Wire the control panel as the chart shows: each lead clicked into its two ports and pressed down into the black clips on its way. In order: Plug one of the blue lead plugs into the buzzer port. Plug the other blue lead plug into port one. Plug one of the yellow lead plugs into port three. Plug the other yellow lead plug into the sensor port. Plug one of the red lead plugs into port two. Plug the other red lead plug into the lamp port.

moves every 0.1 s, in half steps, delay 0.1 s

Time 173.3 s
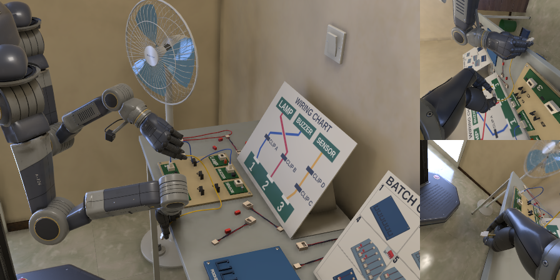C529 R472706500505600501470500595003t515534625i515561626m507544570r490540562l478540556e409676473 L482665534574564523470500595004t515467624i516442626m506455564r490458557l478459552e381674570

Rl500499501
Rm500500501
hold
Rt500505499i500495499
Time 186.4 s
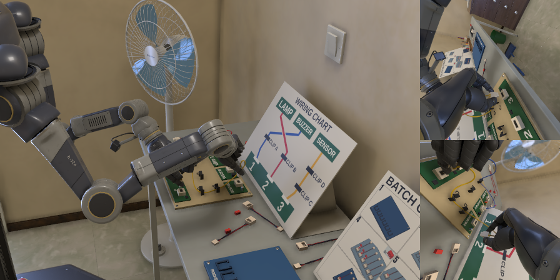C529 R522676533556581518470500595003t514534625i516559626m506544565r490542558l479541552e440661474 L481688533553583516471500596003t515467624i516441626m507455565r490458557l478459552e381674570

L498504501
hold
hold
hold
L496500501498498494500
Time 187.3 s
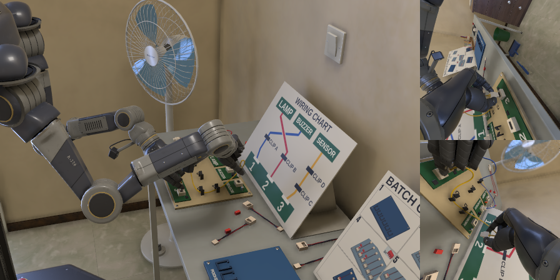C529 R522676533556581518470500595003t514534625i516559626m506544565r490542558l479541552e440661474 L480690534559579516468505595003t515467624i516441626m507455565r490458557l478459552e376676573

L498506501
L498504501
hold
L498502501
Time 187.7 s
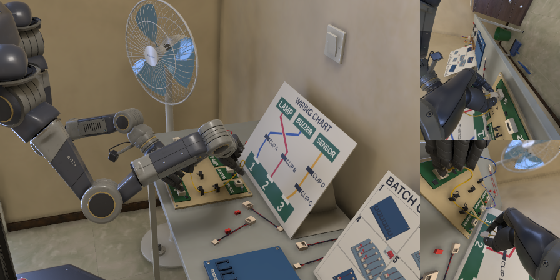C529 R522676533556581518470500595003t514534625i516559626m506544565r490542558l479541552e440661474 L480691533560579516469505595003t515467624i516441626m507455565r490458557l478459552e376676574

Lt502490497i501509497
Lt502489497i501511497m500500499
Lt503488496i502512496r500499499l500500499
Lt503486496i503514495m500500498
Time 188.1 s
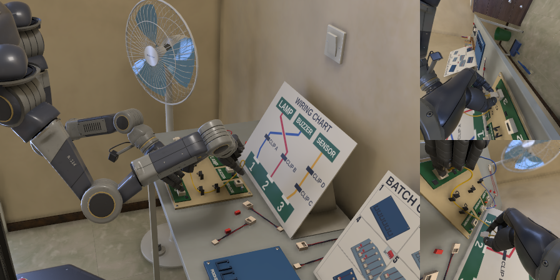C529 R522676533556581518470500595003t514534625i516559626m506544565r490542558l479541552e440661474 L480691533559579516469505595003t515466624i516441626m507455564r490458557l478459552e376676574

Lt503485495i503515494l500499499
Lt502484495i502516494
L497502503496498499500r500500499
L497504503492496496500t503485495i502515495
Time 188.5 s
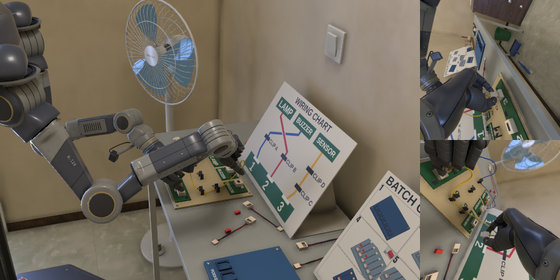C529 R522676533556581518470500595003t514534625i516559626m506544565r490542558l479541552e440661474 L480691533559579515468506595003t515466624i516442626m507455563r490457556l478458551e376676574

L497506503490492495500
L497506503486488496500
L497508503486486496500
L499508503490490495500
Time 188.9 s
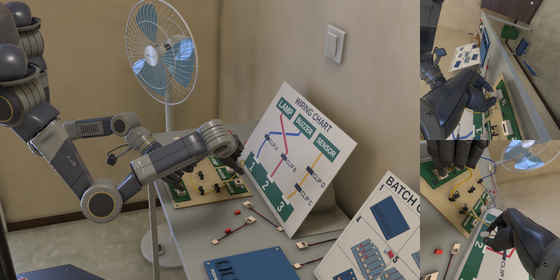C529 R522676533556581518470500595003t514534625i516559626m506544565r490542558l479541552e440661474 L480691534561578512461516591002t514466624i516441626m507455563r490457556l478458551e372677577

L499508503500502500500
L499508503508512504500
L500508500513516506500
Rt502508498 L500506500512516504500
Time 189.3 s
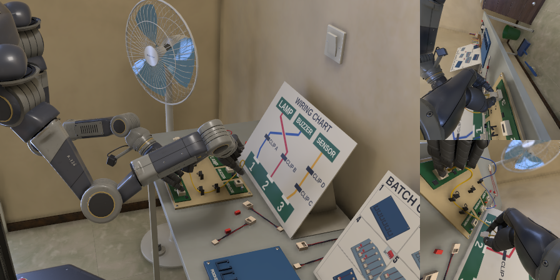C529 R522676533556581518470500595003t514534625i516559626m506544565r490542558l479541552e440661474 L480691534561578512466512593002t513465624i516441626m507455563r490457556l478458551e373677576

L499506503503504501500
L499506503494490500500
L499506503494490500500
hold
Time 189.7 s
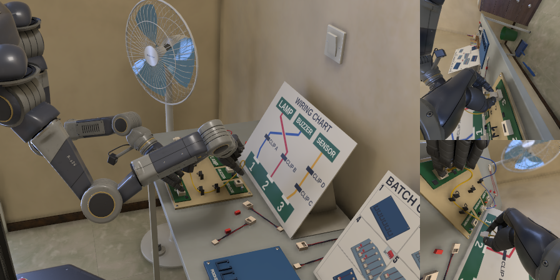C529 R522676533556581518470500595003t515534625i516559626m506544565r490542558l479541552e440661474 L480691534561578512465514593002t514465624i516441626m507455563r490457556l478458551e373677576

Lt506486496i503516494
hold
hold
L497508503495492498500
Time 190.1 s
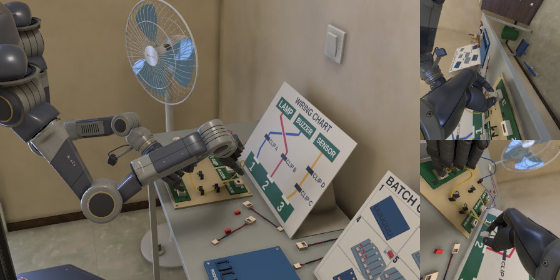C529 R522676533556581518470500595003t515534625i516559626m506544565r490542558l479541552e440661474 L480691534561578512464514592002t515466624i517442626m507455563r490457556l478458551e373677576

L497508503490488497500
L497510503496498499500
L498510501505512502500
L498510501512518504500e514494486
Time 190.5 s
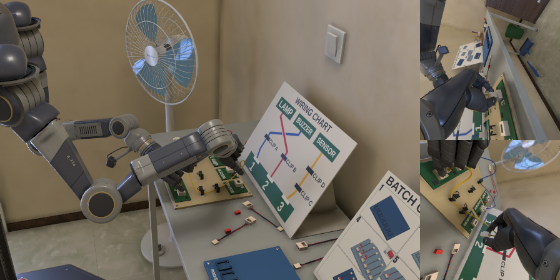C529 R522676533556581518470500595003t515534625i516559626m506544565r490542558l479541552e440661474 L480692534562578510464517592002t514466624i517442626m507455563r490457556l478458551e372677577

L501510502510516505500
L499512503501504502500
L497512503491490499500
L497514503487484498500
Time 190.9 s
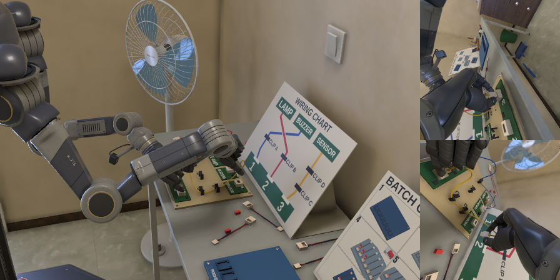C529 R522676533556581518470500595003t515534625i516559626m506544565r490542558l479541552e440661474 L480692534562578509467516593002t514466624i517442626m507455563r490457556l478458551e372677576

L497514503489484498500t506485495
L499512503498496501500
L499512503508510504500
L501512502508510504500
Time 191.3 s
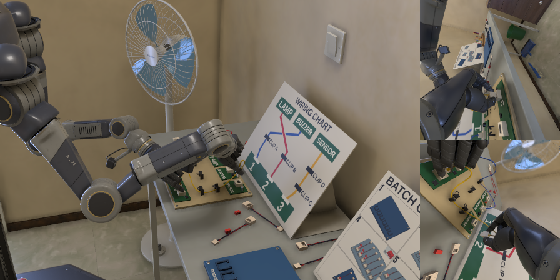C529 R522676533556581518470500595003t515534625i516559626m506544565r490542558l479541552e440661474 L480692534563577509464519591002t514466624i517441626m507455563r490457556l478458551e371677577

Rt500508498
hold
hold
hold
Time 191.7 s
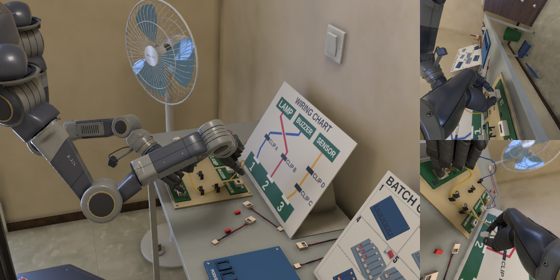C529 R522676533556581518470500595003t514533625i516559626m506544565r490542558l479541552e440661474 L480693534562578509465518592002t515466624i517441626m507455563r490457556l478458551e372677577

L496506501t503493498i500508498
Lt499500500i500501500
L498502501t500502500i500499500
L498500501t501503500i501498499
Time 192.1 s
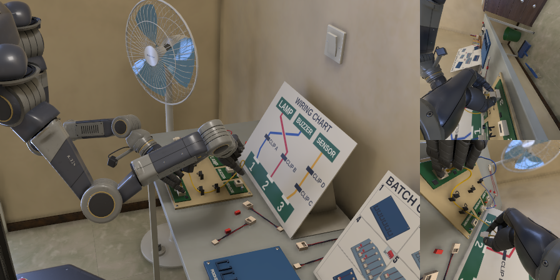C529 R522676533556581518470500595003t514533625i516559626m506544565r490542558l479541552e440661474 L480693534562578509465517592004t513467624i516440627m507455563r490457556l478458551e371677577

L498496501t501504500i500497499
L498492501t501508500i499491499m500500502r500501502l500501501
L498486501t501510500i499491499m500503504r500503503l501502505
L496484501500500500500t500505500i499494500m500501507r500502506l500501503
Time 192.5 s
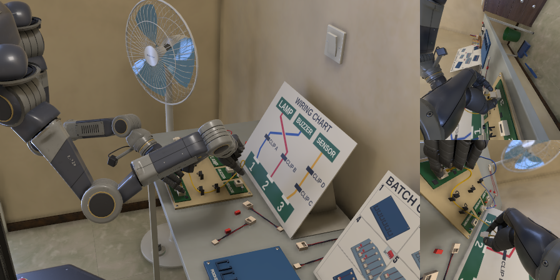C529 R522676533556581518470500595003t514533625i516559626m506544565r490542558l479541552e439661474 L480692534562578509465517592015t515474624i516432625m507456565r490458558l478459553e372677577

L489472498506504506500t500502500r500501504l501502505
R497500503 L479460495512508515500m499500506r500500503l501501504
R498506518501502496500 L471446497517510519500i500501500m499500505r500500502
R496512535502502493500 L464436506519508519500m500500503r500500502
